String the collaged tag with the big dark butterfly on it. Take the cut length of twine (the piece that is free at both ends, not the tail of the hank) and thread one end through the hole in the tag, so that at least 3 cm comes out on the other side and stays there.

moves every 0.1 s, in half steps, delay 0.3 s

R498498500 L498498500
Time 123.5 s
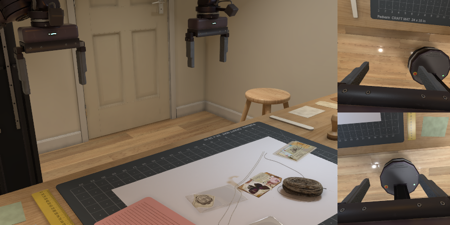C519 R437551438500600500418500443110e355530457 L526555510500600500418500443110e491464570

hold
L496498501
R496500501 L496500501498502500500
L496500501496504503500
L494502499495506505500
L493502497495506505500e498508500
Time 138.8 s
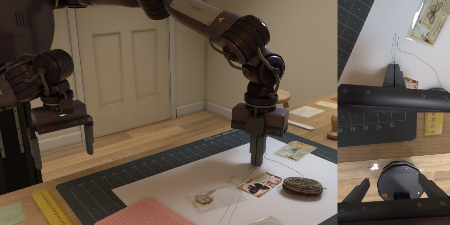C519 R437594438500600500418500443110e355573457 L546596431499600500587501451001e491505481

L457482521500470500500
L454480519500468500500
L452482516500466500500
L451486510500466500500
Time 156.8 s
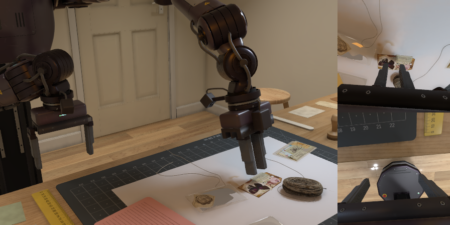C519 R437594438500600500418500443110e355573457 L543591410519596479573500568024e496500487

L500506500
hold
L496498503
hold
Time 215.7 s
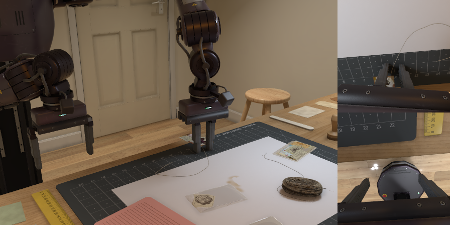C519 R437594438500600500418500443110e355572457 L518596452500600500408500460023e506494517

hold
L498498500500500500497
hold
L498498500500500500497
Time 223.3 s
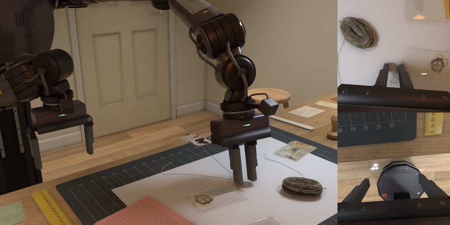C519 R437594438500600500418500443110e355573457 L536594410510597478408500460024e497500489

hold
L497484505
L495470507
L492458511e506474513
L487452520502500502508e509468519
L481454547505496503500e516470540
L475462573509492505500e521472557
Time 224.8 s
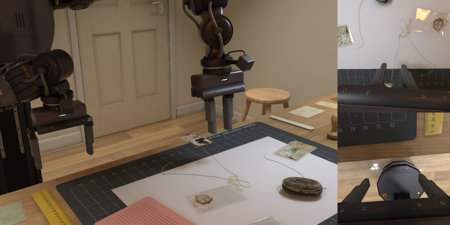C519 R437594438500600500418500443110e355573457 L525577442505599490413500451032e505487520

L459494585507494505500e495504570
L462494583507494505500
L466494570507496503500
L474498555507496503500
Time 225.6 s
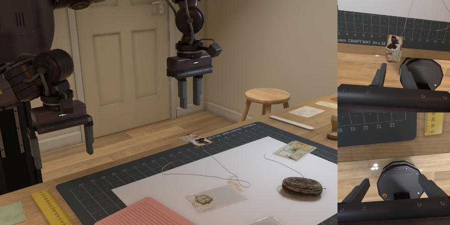C519 R437594438500600500418500443110e355573457 L511575474500600499417500444032e503491546

hold
hold
hold
hold
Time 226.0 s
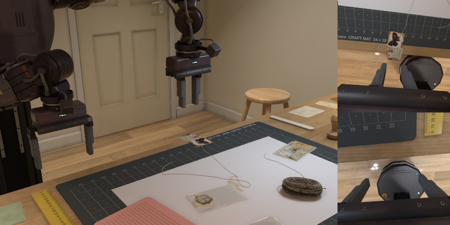C519 R437594438500600500418500443110e355573457 L510575475500600500418500443032e503491546

hold
hold
hold
L498498500
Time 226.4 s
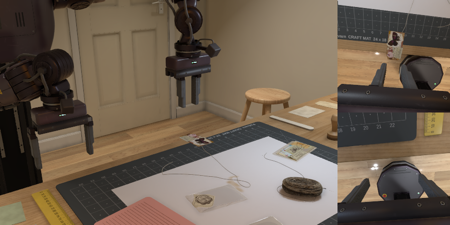C519 R437594438500600500418500443110e355573457 L510575475500600500418500443032e503491546

hold
hold
hold
hold
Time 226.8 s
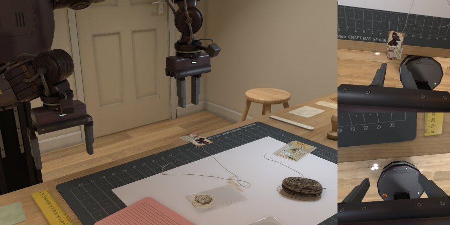C519 R437594438500600500418500443110e355573457 L510575475500600500418500443032e503491546

hold
hold
hold
hold
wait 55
done
